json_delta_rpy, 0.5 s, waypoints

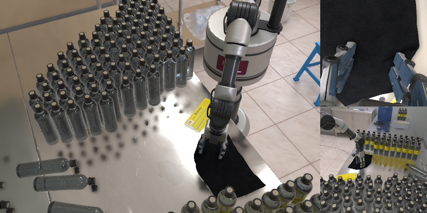R 621 23 922, 0 -3 -100, 3 -100 4, 68. Camera 1381 93 2032, -62 -24 -75, -34 94 -1

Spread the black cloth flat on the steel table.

{"arm": {"position": {"x": -0.2, "y": -12.8, "z": -6.5}, "rotation": {"roll": 0.5, "pitch": 0.2, "yaw": 0.0}, "grip": 0.72}}
